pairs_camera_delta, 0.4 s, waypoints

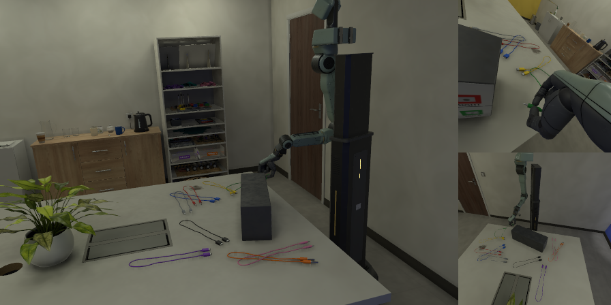R 232 161 2142, 3 99 12, -83 -5 56, 0, tips 23 43 129, 25 65 131, 8 54 76, -14 52 67. Base. Camera 1574, -5 -96 -26

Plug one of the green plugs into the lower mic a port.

position x=+19 y=+20 z=-20 rotation rx=+3.2 ry=+23.5 rz=+9.2 thumb thumb_x=+1 thumb_y=+13 thumb_z=-6 index index_x=+3 index_y=-14 index_z=-9 middle middle_x=+0 middle_y=+0 middle_z=+0 ring ring_x=+0 ring_y=+0 ring_z=+0 | base forward=+0 left=+0 turn_left=+0.0
